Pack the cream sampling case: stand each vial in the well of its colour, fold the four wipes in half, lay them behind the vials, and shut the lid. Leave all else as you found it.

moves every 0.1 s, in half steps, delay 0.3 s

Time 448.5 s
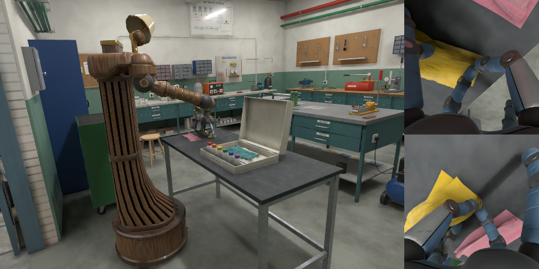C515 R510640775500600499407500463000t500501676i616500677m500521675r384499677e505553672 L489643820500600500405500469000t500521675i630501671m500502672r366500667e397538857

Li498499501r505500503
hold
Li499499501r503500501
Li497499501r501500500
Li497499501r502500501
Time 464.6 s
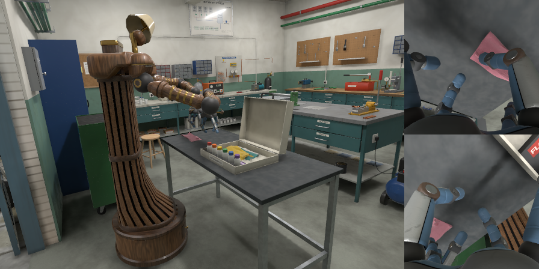C515 R510613706500600500407500464044t500468679i646500657m500532679r357500661e511550600 L486613752501600500404501471044t500532679i645500659m500468679r360500663e446526844

R433522569502502500500 L434520573502502502500
R433524569502502500500 L435522571502502502500
R433526569 L437526571
R435530569e488516583 L439530572e395480515
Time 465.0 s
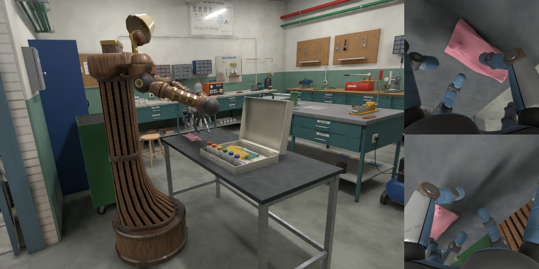C515 R496618722500600500406500466044t500468679i646500657m500532679r357500661e513555618 L472617769501600499404501473044t500532679i645500659m500468679r360500663e421524855

R437534567 L439532570e400474507
R446534561 L446534563e409484502
R456534552 L455532554502500500500
R468526538 L466526539
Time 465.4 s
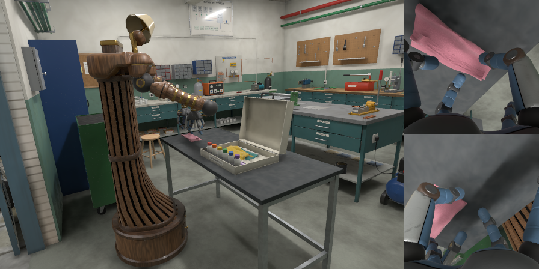C515 R480625740500600499406500467044t500468679i646500657m500532679r357500661e510560641 L457625787500600499404500473044t500532679i645500659m500468679r360500663e390519860

R478518523 L478518523
R488508510 L488508510
hold
hold
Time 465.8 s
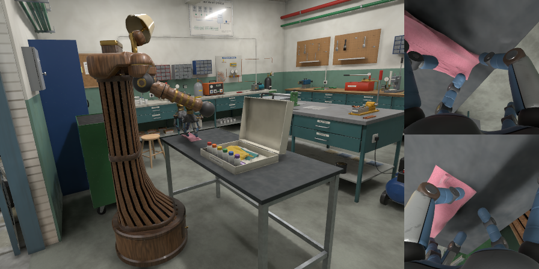C515 R473631749500600500406500467044t500468679i646500657m500532679r357500661e507563650 L449631797500600500404500474044t500532679i645500659m500468679r360500663e379518859

hold
R498498498500502500500
hold
R498500498500500500500 L499498496
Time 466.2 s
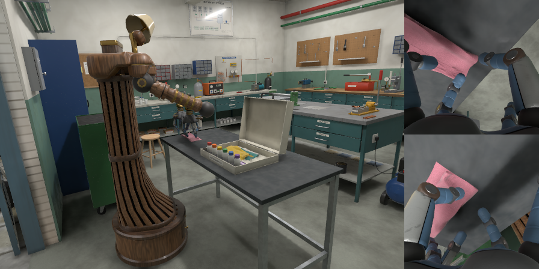C515 R472632750500600500406500467044t500468679i646500657m500532679r357500661e507564652 L449631797500600500404500474044t500532679i645500659m500468679r360500663e377518859

hold
R498498498
hold
hold
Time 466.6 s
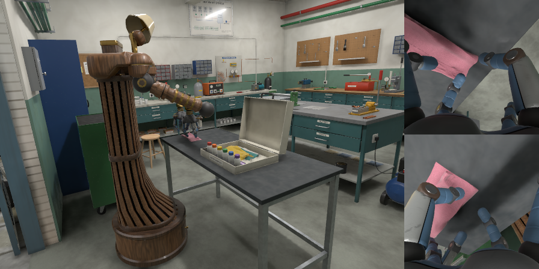C515 R472632750500600500405500467044t500468679i646500657m500532679r357500661e507564652 L449631797500600500404500473044t500532679i645500659m500468679r360500663e377518859

hold
R498502498t500501500m500497499r497500497 L498502498t500498499i501500499m500502499r494500495
R500506500500498500500t500507497i498500502m500489495r499500499 L500506498t500492496i499500501m500511495r496500497
R500512502500496500500t500502499i499500500m500496498r497500497 L502512498500496500500t500497499i501500499m500503499r495500495
R500516502500496500500t500507497i497500502m500490496r499500499 L502516498500494500500t500492497i500501500m500511496r500500499
R499518504500494500500t500499501i501500499m500502501r496500496 L500518500500494500500t500488494i496500503m500517491r504500504
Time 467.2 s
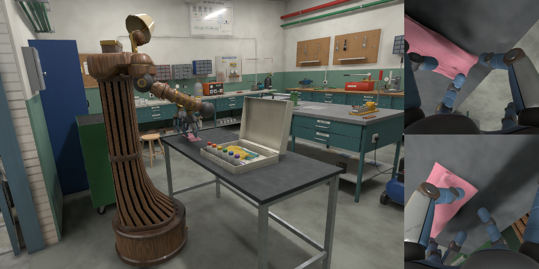C515 R472632750500600500406500467042t500469679i646500658m500531679r358500661e507564652 L449632797500600500404500473042t500531679i644500659m500469678r358500661e377518859

R499520504502494500500t500504499i501500499m500494498r498500498 L500520500500496500500t500503502i503500497m500496503r498500498
R500522500t500496503i505500496m500507504r495500496 L500522500t500507504
R500522498500498498500i505500496 L500522498500498498500i508500493
R500520498t500496502 L500520498i505500496
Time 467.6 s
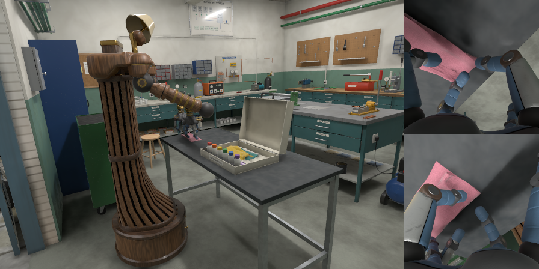C515 R472636751500600500407500463030t500474677i641500662m500523676r360500663e506565653 L449636798500600500405500470016t500519673i640500663m500484672r358500661e377522859

R498518500r495500496 L498516498i505500496
R498512498r498500498 L498512498i502500498m500499500
R498508498r498500498 L498508498i502500498
Rr498501497
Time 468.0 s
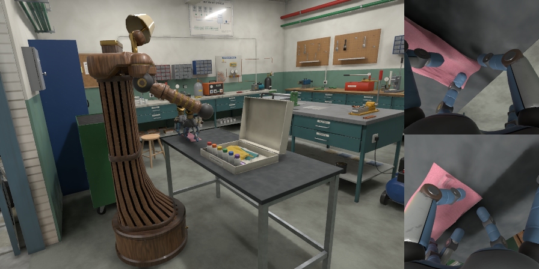C515 R473641752500600500408500462039t500471679i645500658m500529679r357500660e505567653 L450641798501600500405500469038t500529679i645500659m500471679r354500657e377526858

Li504500496
Rr498501498
Rr500501500
Rt500499501r499500500 Li504500496
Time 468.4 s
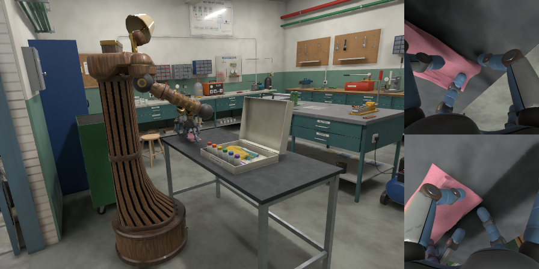C515 R473643752501600500407501462039t500471679i646500658m500529679r355500658e504568653 L450643798501600500405501469039t500529679i645500659m500471679r354500657e377528858

Rt500498501 L500500498i502500498
R498502498
L498500498i502500498
Rr499500499 L498502500i502499498
Rr498500498 Li501499498
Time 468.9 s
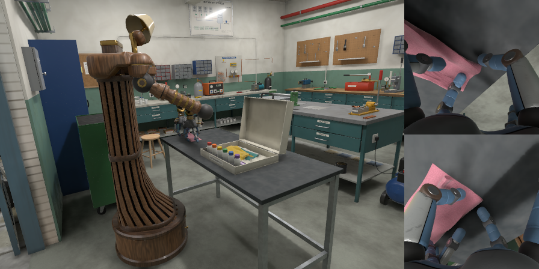C515 R473643752501600500407501462039t500471679i646500658m500529679r352500656e504568652 L450643798501600500405501469039t500529679i646500658m500471679r354500657e377528858

L498502498
Rt500497501 Li503500496
Li504500495
Li505500494
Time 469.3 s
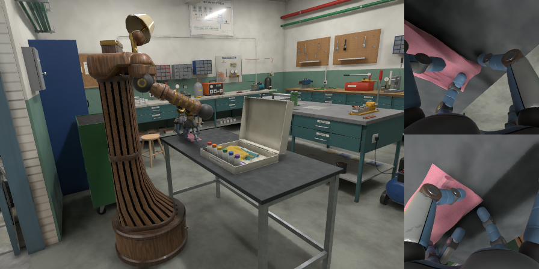C515 R473643752501600500407501462038t500471679i646500658m500529679r352500655e504568653 L450643798501600500405501469038t500529679i645500659m500471678r354500657e377529858

Rt500497501 Li506500493m500498501
Rt500501501m500497500r503500502 Lt500497500i505500495m500501501
Rt500504501m500494500 Lt500495500i503500497m500504501
Lt500495500
Rt500505500m500494500r498500498 L496502497500500502500t500495500m500505500
R496502497500500502500t500500499m500494499 Lt500495500m500499500
Rm500494499 Lt500495500m500499500
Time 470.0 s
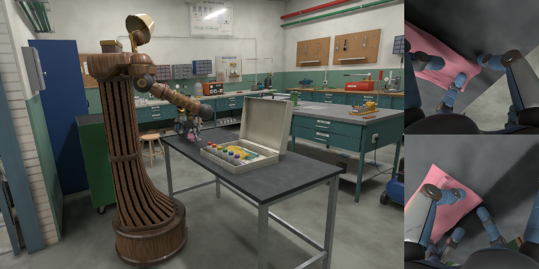C515 R473643752501600500407501462036t500472679i646500658m500527679r356500659e504568653 L450643798501600500405501469035t500527679i643500660m500472679r354500657e377529858

Rm500494499 Lt500495500
Rm500495500 Lt500495500
Rm500496500 Lt500495500
Rm500495500 Lt500494500
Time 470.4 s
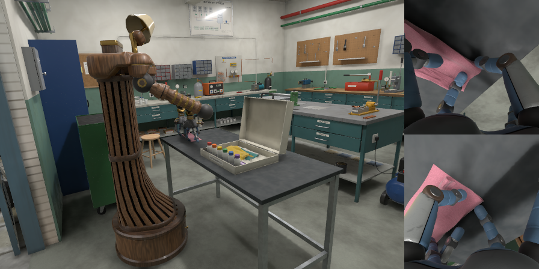C515 R473643752501600500407501462027t500473679i646500658m500520679r358500661e504568652 L450643798501600500405501469027t500521679i642500661m500474679r354500657e377529858

R496502497m500495500 Lt500494499
Rm500495500 Lt500494499
Rm500495500 Lt500495500
Rm500494499 Lt500496500
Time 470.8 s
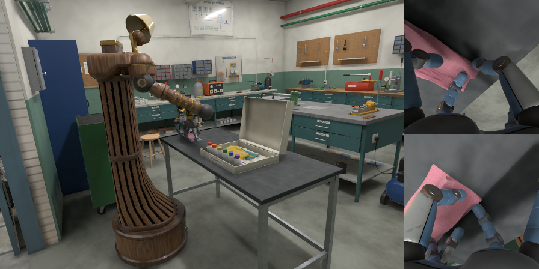C515 R473643752501600500407501462023t500473679i646500658m500515679r358500661e504568652 L450643798501600500405501469021t500515679i642500661m500474679r354500657e377529858

Rm500494500 Lt500495500
R498504498m500493501 L498504498t500494501
Rm500493501 Lt500494501
R498504498t500504499m500491497 L498502498t500492496i503500498m500511496r502500502
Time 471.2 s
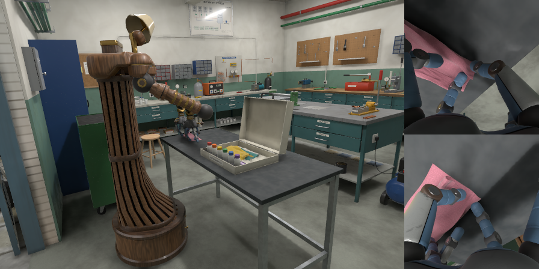C515 R473643752501600500407501462018t500472679i646500658m500510679r358500661e504568652 L450643798501600500405501469015t500508679i642500661m500474679r354500657e377529858

R500504498t500512495i496500503m500483488r499500499 Lt500486489i499500501m500523489r505500504
Rt500519491i493500506m500473480r503500503 Lt500481484i495500504m500531482r508500506
Rt500518490i492500506m500475481r507500506 Lt500483487i492500507m500525485r508500506
Ri492500506m500477483r508500506 Li492500506r508500506
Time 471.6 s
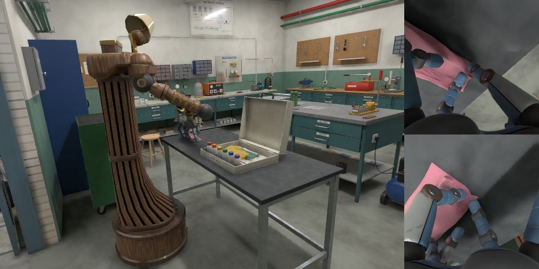C515 R472643752500600500407500462011t500473679i646500658m500504681r358500661e504568652 L450643798501600500405500469008t500502680i642500661m500474679r355500658e377528858

Ri492500506m500476483r508500506 L496500497i492500506r508500505
R496502497i492500505r506500504 Li494500504r508500505
R498504498i492500505r506500504 L498502498r508500505
Ri492500505 Li499500500r506500504
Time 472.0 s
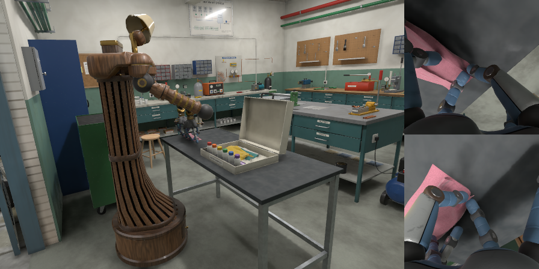C515 R473643752500600500407500462000t500478677i638500664m500497676r364500666e504568652 L450643798500600500405500469000t500500677i636500666m500482676r363500664e378529858

Ri492500505r505500503 Lr506500504
Ri492500505 L498502498i503500498r506500504
Ri491500504 Lr506500504
Ri493500503r503500502 Lr507500504
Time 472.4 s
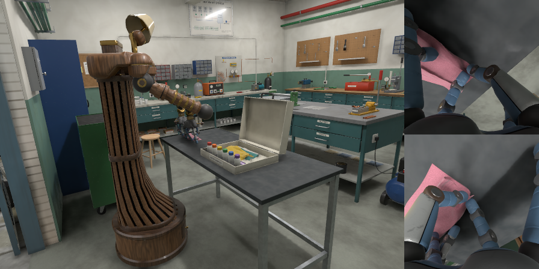C515 R473643752500600500407501462000t500477677i627500671m500497677r371500671e504568652 L450644798500600500405500469000t500500677i625500674m500482676r373500671e377529858

Ri495500502r503500502 Lr507500504
Ri497500501
Ri498500501r501500500
Rr499500499
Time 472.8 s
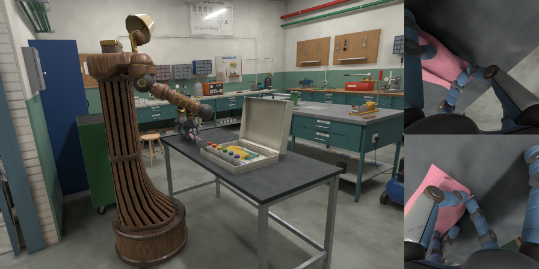C515 R473643752501600500407501462000t500477677i617500676m500497677r375500673e504568652 L450644798501600500405500469000t500500677i625500674m500482676r380500675e377529858

Rr500500499
Rr502500501 L498504498
Rr504500502
R498502498r505500502 L498502498
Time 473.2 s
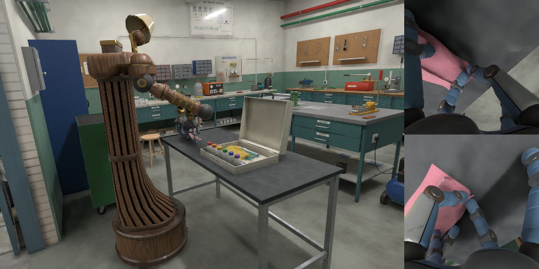C515 R473643752501600500407501462000t500477677i616500677m500497677r377500674e504568652 L450644798501600500405500469000t500500677i625500673m500482676r384500677e377529858

R500500498500504502500 L500498498500504500500
R502494500500508502500r503500501 L502490500500508502500
R510478503r503500501 L508474503
R517462507500502500500 L513460506
R523452509 L519450507
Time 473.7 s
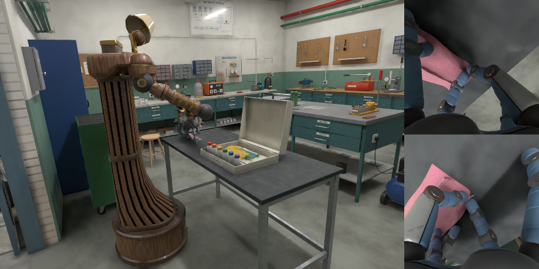C515 R473643752500600500407500463000t500477677i615500677m500497677r382500676e504568652 L450644798501600500405500470000t500500677i625500673m500482676r384500677e378529858

R525446510 L523446509
R530446513 L528446512
R534450513500498500500 L532450513500498500500
R537452512 L535452511e526466502
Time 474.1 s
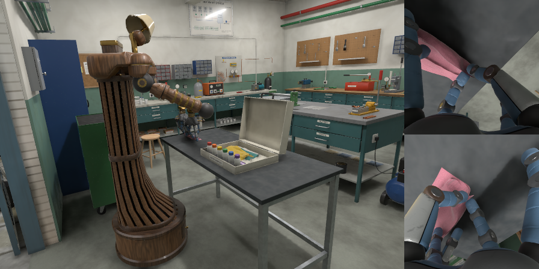C515 R476636753500600500406500466000t500477677i615500677m500497677r384500677e506565653 L453636799500600500404500472000t500500677i625500673m500482676r384500677e380522859

R539452510e505484507 L537454512e528464502
R541454508500498500500e513466508 L539454508500498498500
R540456506 L540454504
R542454500 L541454498
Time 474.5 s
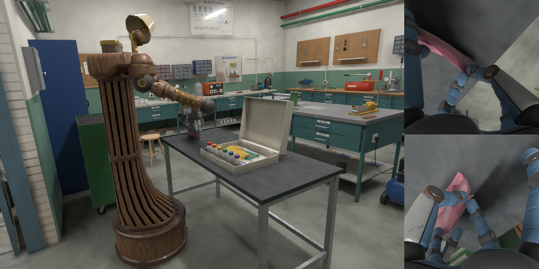C515 R484625757500600500406500465000t500477677i615500677m500497677r384500677e508558655 L460625802500600500404499471000t500500677i626500673m500482676r384500677e384514860

R544458492 L542458490500498500500
R545462481500498500500 L541462480
R545466472 L543466470
R544470464 L542470464e564488493
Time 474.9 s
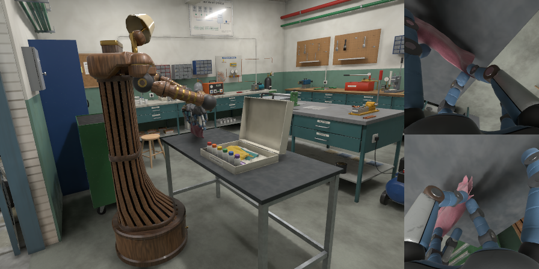C515 R494615758499600500407499464000t500477677i615500677m500497677r384500677e511552655 L470615804500600500404500471000t500500677i626500673m500482676r384500677e390508860

R542474462 L540474462
R541476458 L539478457
R539480455e512482459 L537480455500498500500
R537484453500498498500e510486457 L536484451
